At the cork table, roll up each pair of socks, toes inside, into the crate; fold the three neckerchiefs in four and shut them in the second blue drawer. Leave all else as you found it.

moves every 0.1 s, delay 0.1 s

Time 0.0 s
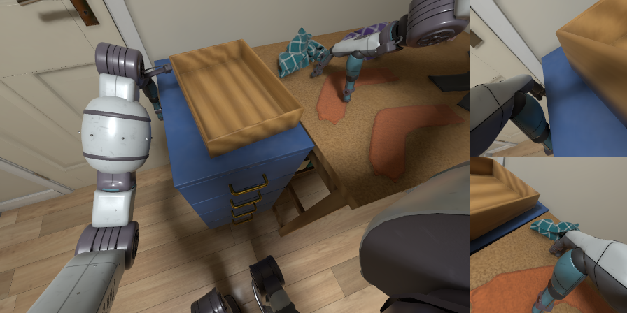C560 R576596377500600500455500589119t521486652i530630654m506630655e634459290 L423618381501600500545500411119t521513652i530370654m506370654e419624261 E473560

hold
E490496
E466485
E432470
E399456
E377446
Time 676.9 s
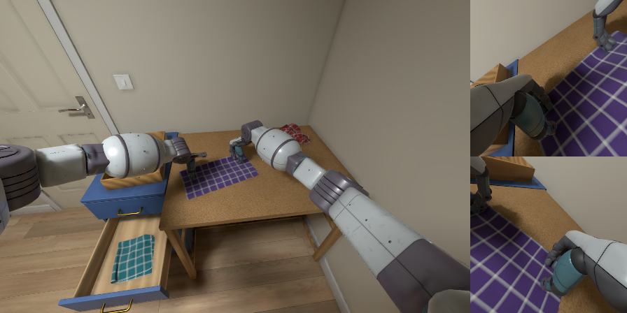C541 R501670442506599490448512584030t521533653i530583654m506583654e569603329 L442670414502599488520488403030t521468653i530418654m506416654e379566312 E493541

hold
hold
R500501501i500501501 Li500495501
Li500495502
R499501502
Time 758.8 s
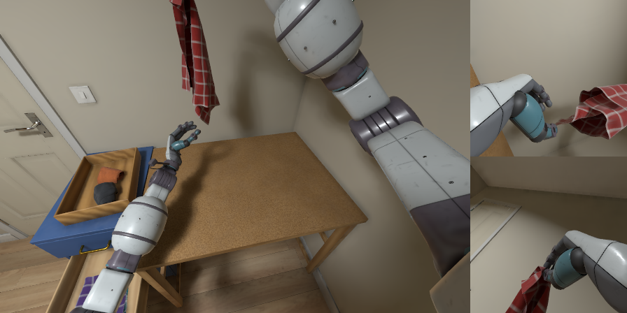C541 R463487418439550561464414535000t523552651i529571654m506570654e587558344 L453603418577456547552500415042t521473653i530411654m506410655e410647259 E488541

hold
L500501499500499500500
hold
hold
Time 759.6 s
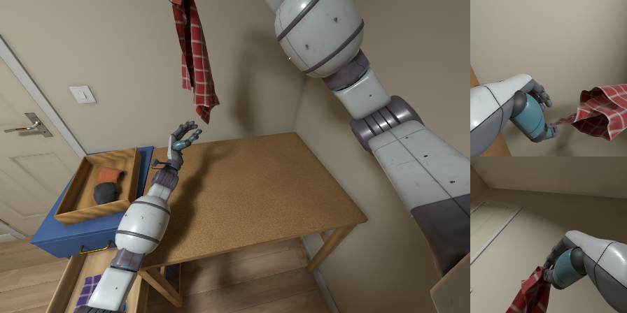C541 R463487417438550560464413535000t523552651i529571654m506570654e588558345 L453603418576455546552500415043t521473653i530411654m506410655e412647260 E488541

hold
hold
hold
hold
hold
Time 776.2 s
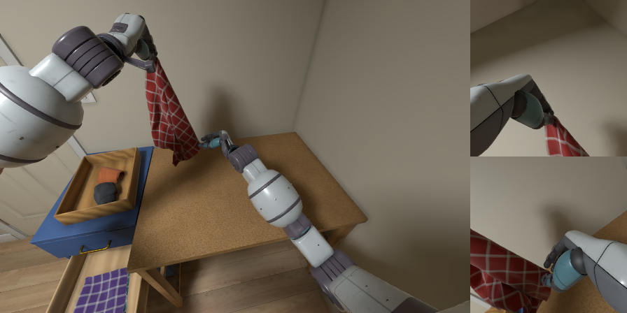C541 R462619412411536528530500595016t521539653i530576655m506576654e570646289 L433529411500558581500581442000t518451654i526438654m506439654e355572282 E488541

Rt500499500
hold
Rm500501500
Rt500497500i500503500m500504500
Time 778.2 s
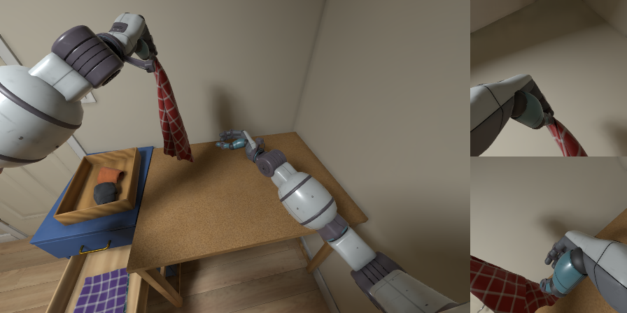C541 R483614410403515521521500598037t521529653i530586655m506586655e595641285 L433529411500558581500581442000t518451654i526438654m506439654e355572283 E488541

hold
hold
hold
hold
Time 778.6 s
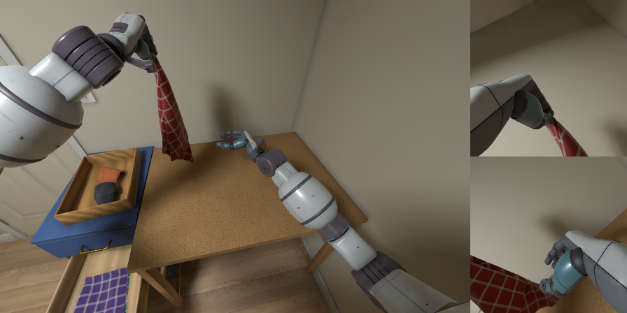C541 R483614410403515521521500598037t521529653i530586655m506587655e596640285 L433529411500558581500581442000t518451654i526438654m506439654e355572283 E488541

R500501500
hold
hold
hold
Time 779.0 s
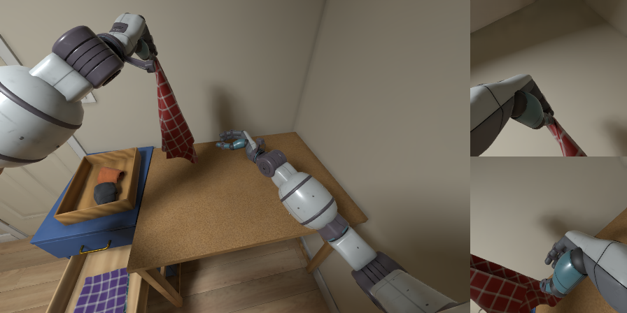C541 R483615410403515521521500598037t521529653i530586655m506587655e596640285 L433529411500558581500581442000t518451654i526438654m506439654e355572283 E488541

hold
hold
hold
hold
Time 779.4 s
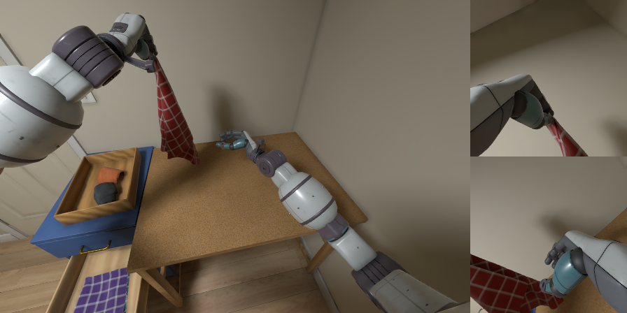C541 R483615410403515521521500598037t521529653i530586655m506587655e596640285 L433529411500558581500581442000t518451654i526438654m506439654e355572283 E488541

hold
hold
hold
hold
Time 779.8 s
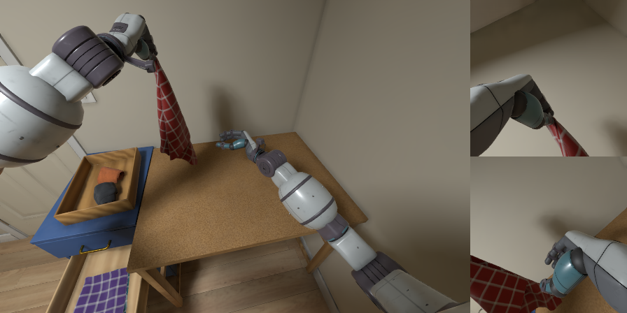C541 R483615410403515521521500598037t521529653i530586655m506587655e596640285 L433529411500558581500581442000t518451654i526438654m506439654e355572283 E488541

hold
hold
hold
hold
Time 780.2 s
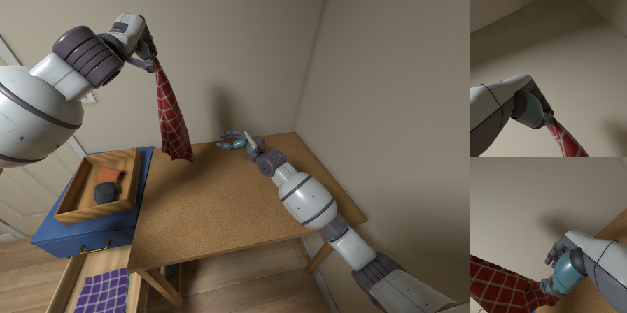C541 R483615410403515521521500598037t521529653i530586655m506587655e596640285 L433529411500558581500581442000t518451654i526438654m506439654e355572283 E488541

hold
hold
hold
hold
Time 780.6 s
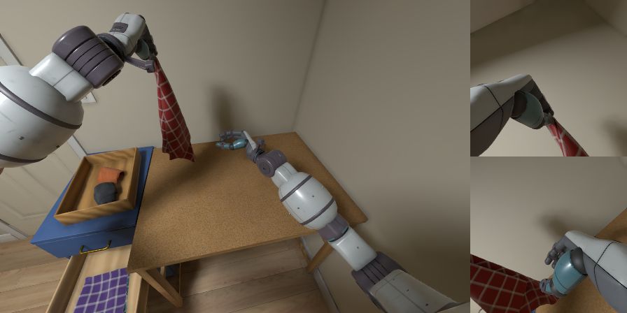C541 R483615410403515521521500598037t521529653i530586655m506587655e596640285 L433529411500558581500581442000t518451654i526438654m506439654e355572283 E488541

hold
hold
hold
hold
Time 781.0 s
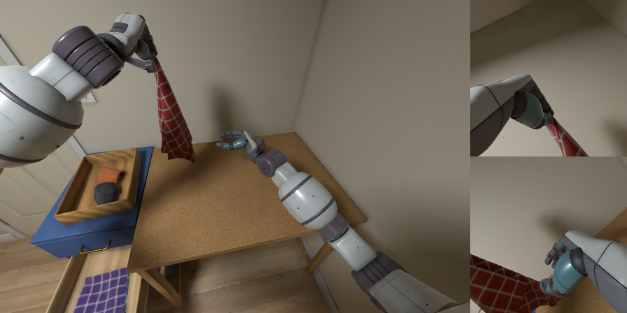C541 R483615410403515521521500598037t521529653i530586655m506587655e596640285 L433529411500558581500581442000t518451654i526438654m506439654e355572283 E488541

hold
hold
hold
hold
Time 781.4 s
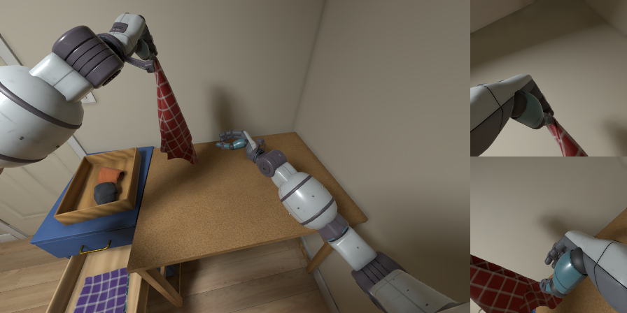C541 R483615410403515521521500598037t521529653i530586655m506587655e596640285 L433529411500558581500581442000t518451654i526438654m506439654e355572283 E488541

hold
hold
hold
hold
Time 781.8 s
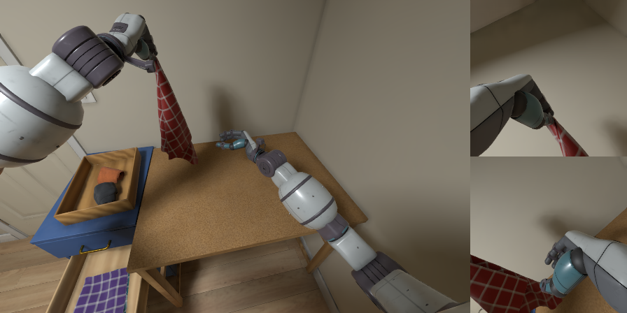C541 R483615410403515521521500598037t521529653i530586655m506587655e596640285 L433529411500558581500581442000t518451654i526438654m506439654e355572283 E488541

hold
hold
hold
hold
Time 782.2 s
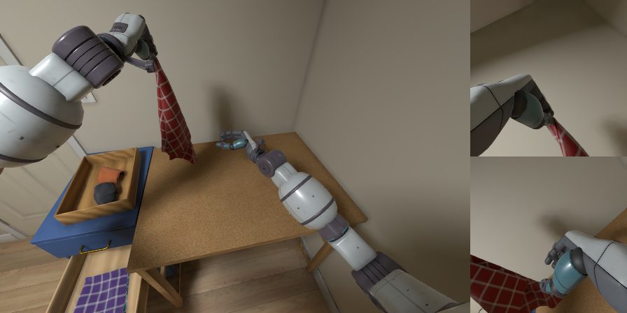C541 R483615410403515521521500598037t521529653i530586655m506587655e596640285 L433529411500558581500581442000t518451654i526438654m506439654e355572283 E488541

hold
hold
hold
hold
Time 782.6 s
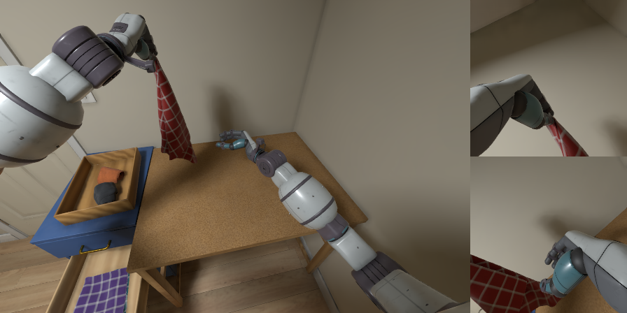C541 R483615410403515521521500598037t521529653i530586655m506587655e596640285 L433529411500558581500581442000t518451654i526438654m506439654e355572283 E488541

hold
hold
hold
hold
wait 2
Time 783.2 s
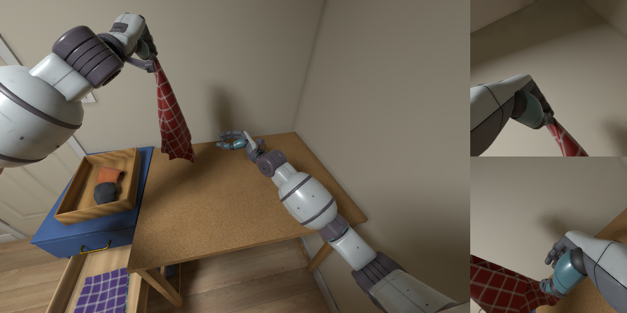C541 R483615410403515521521500598037t521529653i530586655m506587655e596640285 L433529411500558581500581442000t518451654i526438654m506439654e355572283 E488541

hold
hold
hold
hold
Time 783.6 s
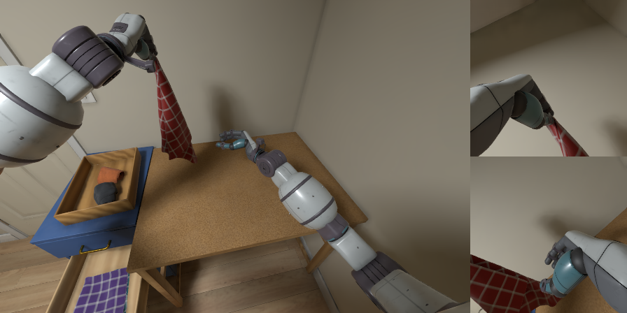C541 R483615410403515521521500598037t521529653i530586655m506587655e596640285 L433529411500558581500581442000t518451654i526438654m506439654e355572283 E488541

hold
hold
hold
hold
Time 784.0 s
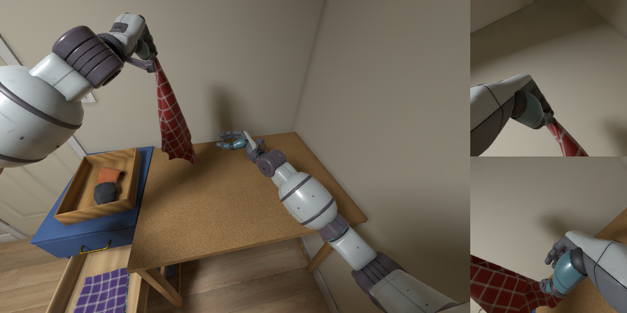C541 R483615410403515521521500598037t521529653i530586655m506587655e596640285 L433529411500558581500581442000t518451654i526438654m506439654e355572283 E488541

hold
hold
hold
hold
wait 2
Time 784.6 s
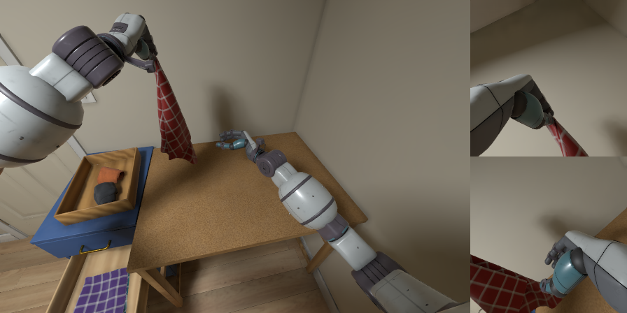C541 R483615410403515521521500598037t521529653i530586655m506587655e596640285 L433529411500558581500581442000t518451654i526438654m506439654e355572283 E488541

hold
hold
hold
hold
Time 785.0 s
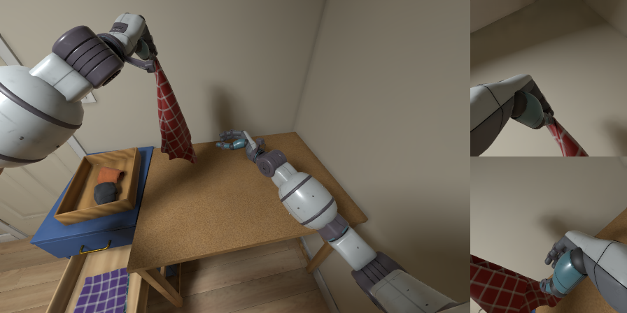C541 R483615410403515521521500598037t521529653i530586655m506587655e596640285 L433529411500558581500581442000t518451654i526438654m506439654e355572283 E488541

hold
hold
R500499499 L500500500500502501500
R499498498i500501500m500501500 L500500500500505501500
R499498497500499500500 L499500499500508500500
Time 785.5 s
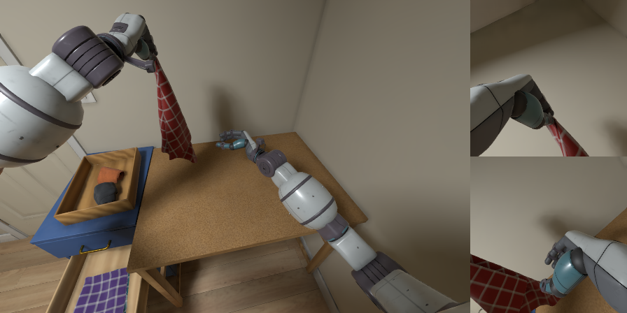C541 R483614410403515521521500598037t521529653i530586655m506587655e596640285 L433529411501558581499581442000t518451654i526438654m506439654e355572282 E488541

R498498497 L499500498500510500500
R499497497501498500500 L499500499500510500500
R498497497 L500500499500510500500
R499497497500499501500 L501500499499510499500
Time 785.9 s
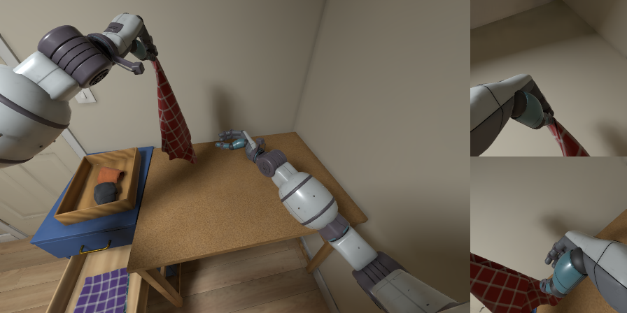C541 R482614409403515519520500598038t521529653i530587655m506587655e597640285 L434529411510558581492581443000t518451654i526438654m506439654e351570278 E488541

R498497497500499501500 L500500499499511500500e489486489
R499497497500498500500 L500499499500511500500
R499497497500498500500t500499500 L499500499500510500500
R499497497 L500500499500510499500
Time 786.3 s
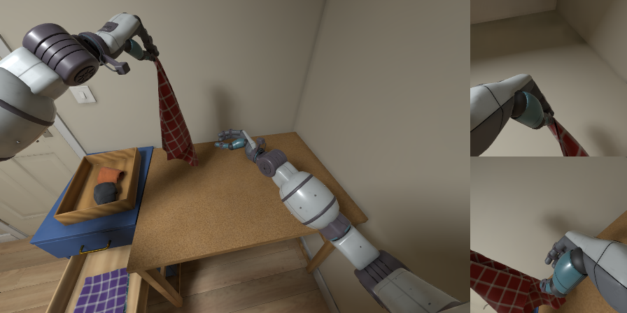C541 R481612407403514517518500598038t521529653i530587655m506587655e598639286 L434529410522558578484581444000t518452654i526438654m506439654e347566274 E488541

R498497497500499500500 L500500500500511500500t507468488
R498497497500498500500 L500499499500511500500
R498497497i500501500m500501500 L500500499500510500500
R499498497 L500501499499510500500
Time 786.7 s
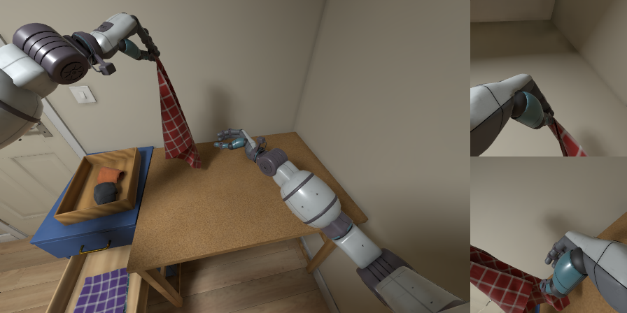C541 R481611406402514515516500599039t521528653i530587655m506587655e600638287 L435529410533558574476581447000t518452654i526439654m506438654e344559271 E488541

R499497497500499501500 L500500500499510500500e492462492
R499497497 L500499500500509499500m501508495
R499498498500498500500 L499500500500507499500
R499499498 L500501499500506500500e498478497
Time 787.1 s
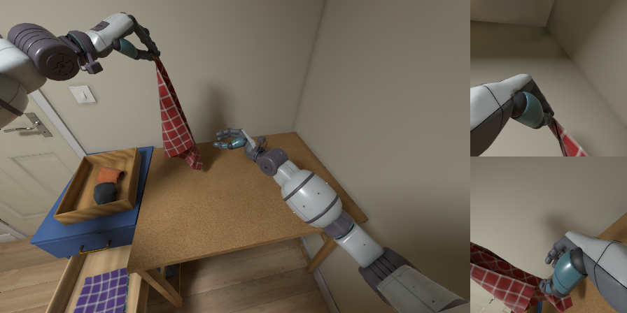C541 R480610405402513514514500599040t521528653i530588655m506588655e601637287 L436529409542558569469581451000t518452654i526439654m506438655e341547268 E488541

R500497499t500499500e506494503 L499498500500505500500
R499499497500499500500e504496501 L501500500499507500500
R498497497e504496502 L501500501499509500500
R498499497500498500500e504497502 L501502500499511500500
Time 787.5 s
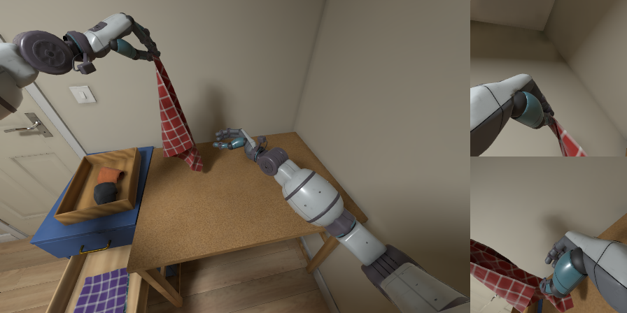C541 R480609404402513513513500599040t521528653i530588655m506588655e602635288 L436528409548558566465581453000t518452654i526439654m506438655e341544268 E488541

R498498497i500501500m500501500e504497502 L501501500500511500500
R499496498500499501500e504496502 L501498500501510500500
R499497496500499501500e504496502 L502500500500510500500
R499497496500498501500e503497502 L502500500500511500500
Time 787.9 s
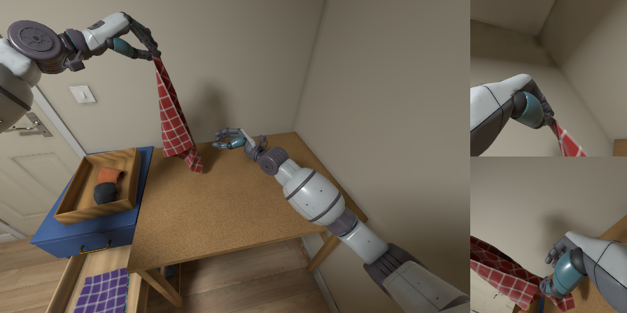C541 R479608402401513511511500599041t521528653i530589655m506589655e604634288 L436529409557559558458581459000t517452654i526439654m506438655e346558273 E488541

R499497497t501499500e503497502 L501500500500511500500
R498497498500498500500e503496503 L501500501500510499500
R498498498e504496503 L501500501500510499500t507467487
R498497497e504496502 L502501500500510500500
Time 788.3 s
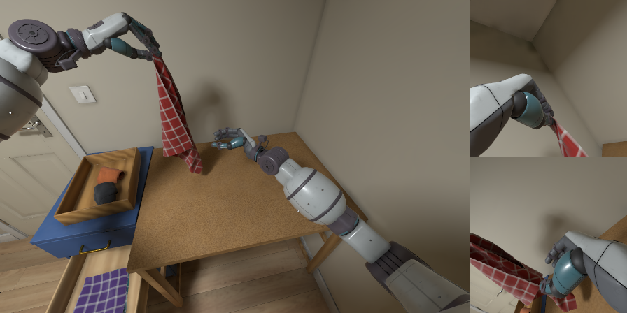C541 R479607401401512509509500600042t521527653i530589655m506589655e605633289 L437528408565558549453581465000t517452654i526439654m506438655e350564279 E488541

R499498496500499500500t500499500i500501500m500501500e504497502 L502501500499510500500
R499496496501498500500e504497502 L501499500499510500500
R499498497e503497502 L501500501500510500500
R499498498500499501500e502497501 L501499501500508500500
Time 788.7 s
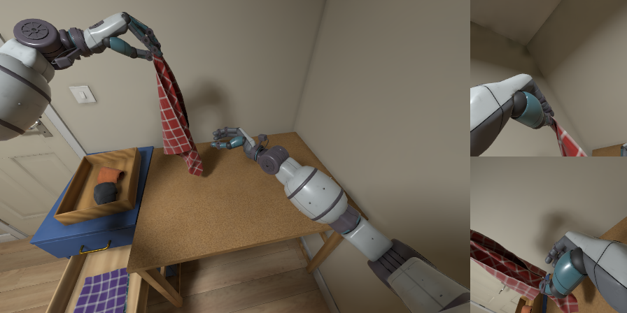C541 R478606400401513507507500600043t522526653i530590655m506590655e607632290 L438529408571558539449581472000t517452655i526440654m506438655e355567285 E488541

R499499499e502497501 L501500500500505500500
Re501499501 L500500500
hold
hold
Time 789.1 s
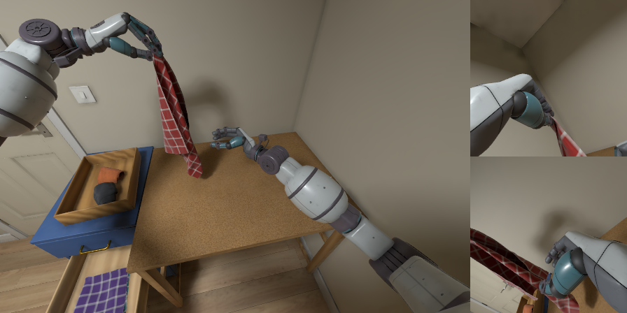C541 R478605399401512506506500600044t521526653i530590655m506590655e607631290 L438529408574558534447581477000t517452655i526440654m506438655e358567288 E488541

R500499500
hold
hold
L500501500
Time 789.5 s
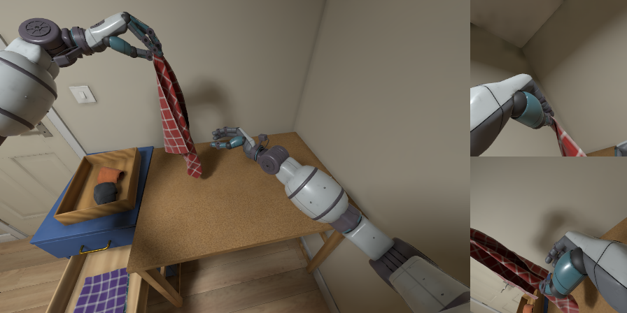C541 R478605399401512506506500600044t521526653i530590655m506590655e607631290 L438528408574558534447581476000t517452655i526440654m506438655e358567288 E488541

R500499500
L500501500
hold
hold
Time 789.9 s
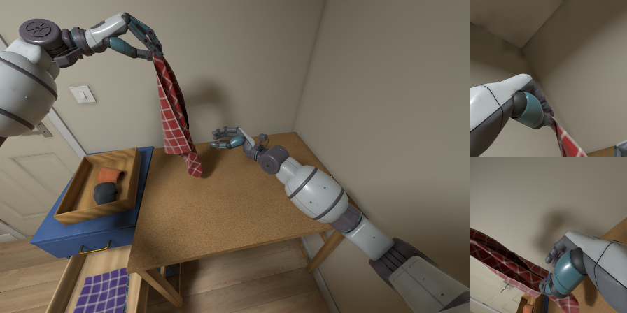C541 R478605399401512506506500600044t521526653i530590655m506590655e607631290 L438529408574558534447581476000t517452655i526440654m506438655e358567288 E488541

hold
hold
hold
hold
hold
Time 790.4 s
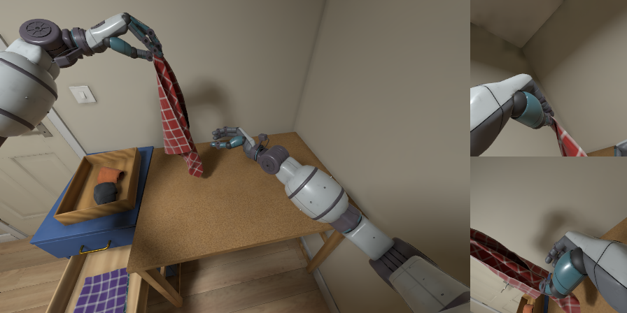C541 R478605399401512506506500600044t521526653i530590655m506590655e607631290 L438529408574558534447581476000t517452655i526440654m506438655e358567288 E488541

hold
hold
hold
hold
